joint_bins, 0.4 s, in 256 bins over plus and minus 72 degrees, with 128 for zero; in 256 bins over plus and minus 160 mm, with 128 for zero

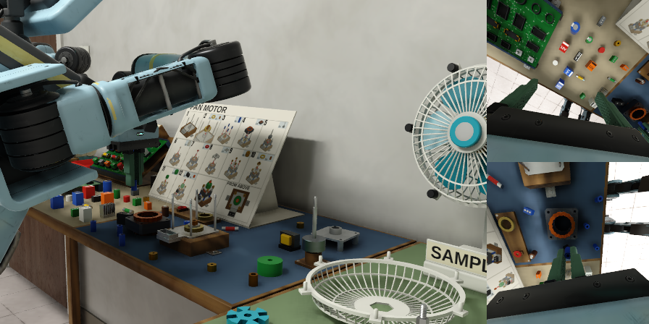R joints 137 8 -97 105 -76 81 -3, 400 38 114, 0 0 -100, -99 -14 0, 11. L joints 146 71 -98 124 -75 99 -106, 402 333 171, 0 0 -100, 35 -94 0, 110. Torso joints 342. Base. Camera -241 -1059 371, 65 74 -17, 75 -66 1

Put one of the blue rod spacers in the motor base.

130 153 130 135 130 135 111 1 128 128 128 128 128 128 128 255 128 128 128 128
